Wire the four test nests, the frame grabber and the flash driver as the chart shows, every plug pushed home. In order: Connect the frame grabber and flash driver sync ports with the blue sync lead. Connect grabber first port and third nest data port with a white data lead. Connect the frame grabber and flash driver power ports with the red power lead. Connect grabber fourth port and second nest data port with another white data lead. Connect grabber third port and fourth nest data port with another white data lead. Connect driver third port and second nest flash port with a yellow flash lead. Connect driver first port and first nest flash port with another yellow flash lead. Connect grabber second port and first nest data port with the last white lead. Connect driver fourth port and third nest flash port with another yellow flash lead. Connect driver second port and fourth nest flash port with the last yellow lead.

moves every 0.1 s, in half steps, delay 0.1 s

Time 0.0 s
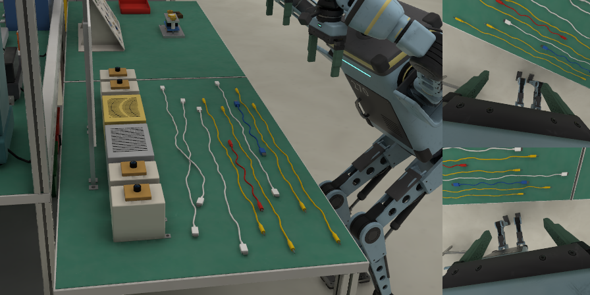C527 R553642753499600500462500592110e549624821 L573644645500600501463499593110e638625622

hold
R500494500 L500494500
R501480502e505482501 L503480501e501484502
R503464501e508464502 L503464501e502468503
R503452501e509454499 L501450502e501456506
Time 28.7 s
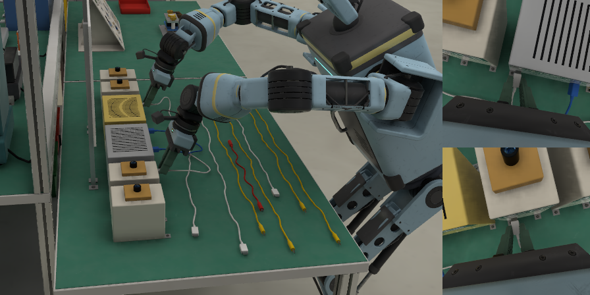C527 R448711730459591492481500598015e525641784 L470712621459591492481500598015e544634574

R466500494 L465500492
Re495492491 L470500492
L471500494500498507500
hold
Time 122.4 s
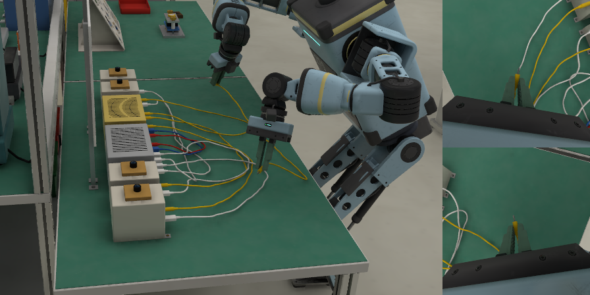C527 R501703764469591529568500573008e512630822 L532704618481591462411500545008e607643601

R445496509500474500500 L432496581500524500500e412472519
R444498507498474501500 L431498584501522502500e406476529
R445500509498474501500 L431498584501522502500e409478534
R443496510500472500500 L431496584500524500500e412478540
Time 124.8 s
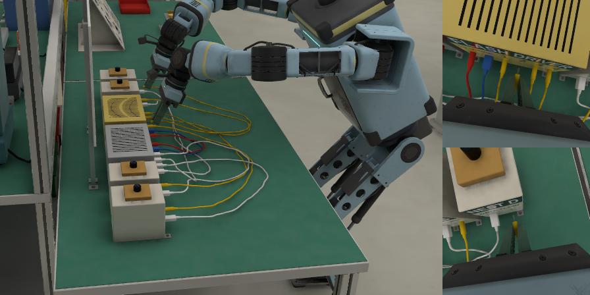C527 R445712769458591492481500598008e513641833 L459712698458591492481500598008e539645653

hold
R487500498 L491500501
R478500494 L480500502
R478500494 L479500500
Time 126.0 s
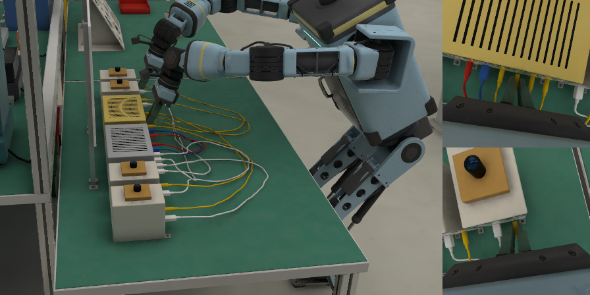C527 R439712768459591492481500598008e512643828 L454712698459591491480501598008e537647659

R470500496 L468498493
hold
hold
R490500499499500503500 L487498498500500504500
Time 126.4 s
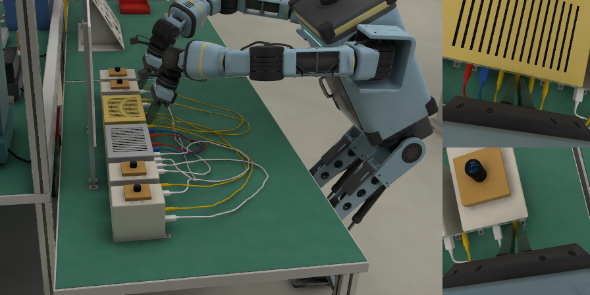C527 R439712767459591492480500598008e511644827 L453712698460591491480501598008e537647660

R500500500500500500510 L500500500500500500510
R503500501500500500509 L502500499500500500509
L503502501
L503498501
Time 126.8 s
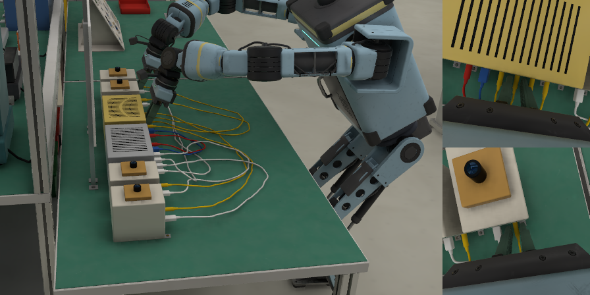C527 R439712768460591492480500598017e511643828 L453713698460591491480501598017e537647659

hold
hold
R500496500 L500496500
R507480500 L507480500
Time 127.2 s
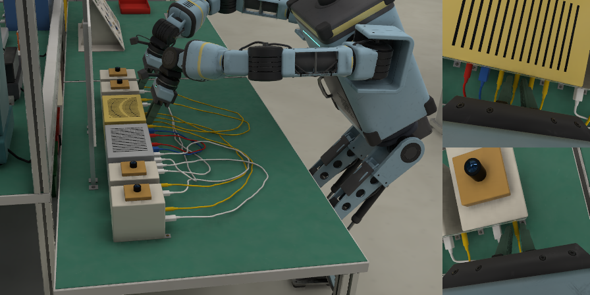C527 R439711768459591492480500598017e512643828 L453712698460591491480501598017e537646659

R518460503 L518460503
R537442508 L537442508
R555434512500500500513 L555434512500500500513e519444466
R568436514 L568434514
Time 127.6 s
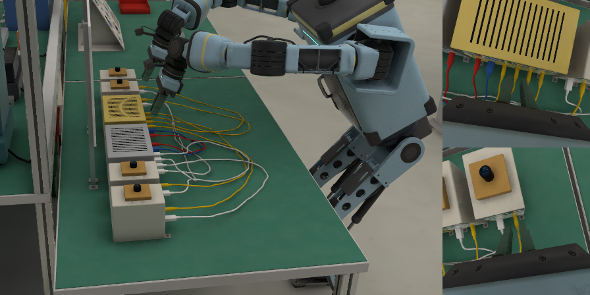C527 R446700769459591492480500598025e515636835 L461701699460591491480501598021e540638653

R573442513500500500527 L571440514500500500531
R567456512e524466537 L567454512
R560464512499500498527 L560462512499500498527
R554472510 L555470512
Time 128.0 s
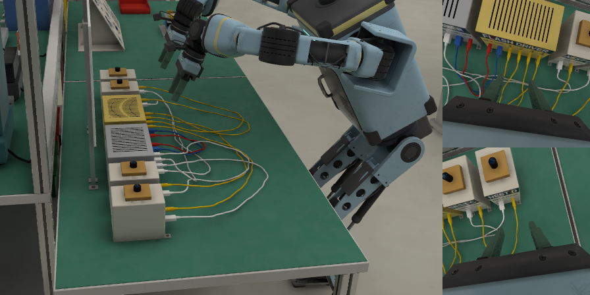C527 R461690772459591492480500598067e520629844 L475690702459591491480501598066e545629646

R549474509502500499513 L548474511502500499514
R539480507502500499500 L537480508
R525486504 L525486504
R511494503 L513494502
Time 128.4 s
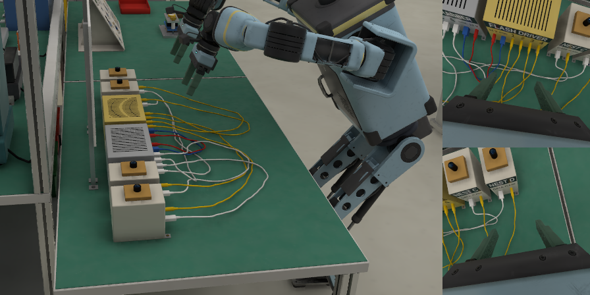C527 R469685774459591492480500598080e523627849 L484685704460591492480500598080e548626643

R503498501
L500500500
L500500500
hold
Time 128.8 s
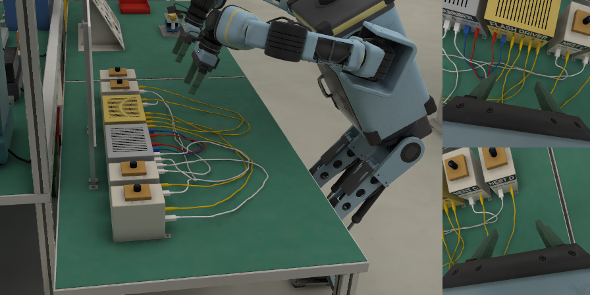C527 R470685774459591492480500598080e523626849 L484685704460591492480500598080e548626643

hold
hold
hold
hold
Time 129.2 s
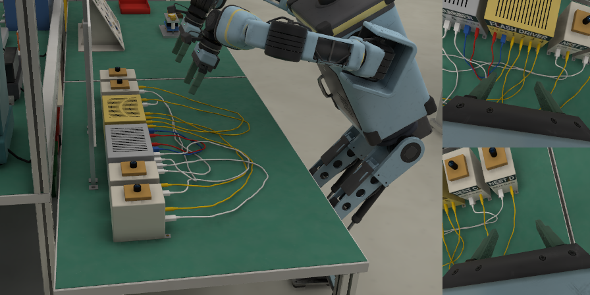C527 R470685774459591492480500598080e523626849 L484685704460591492480500598080e548626643

done
